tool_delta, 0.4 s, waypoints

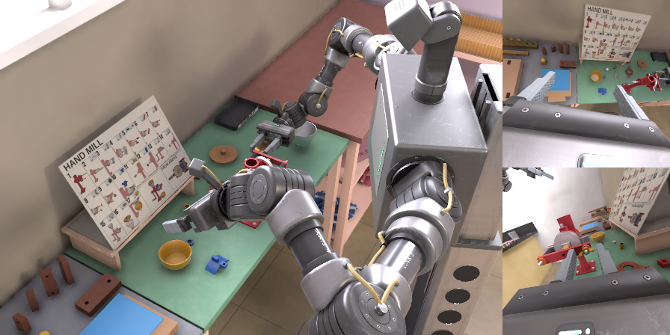R 29 1080 1335, -52 0 -86, -85 8 51, 39. L -112 791 791, -55 66 51, 68 0 73, 110. Base. Camera 1908, 0 65 76, 100 0 0

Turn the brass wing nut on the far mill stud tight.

R501500500500500423500 L500500500 B500500500
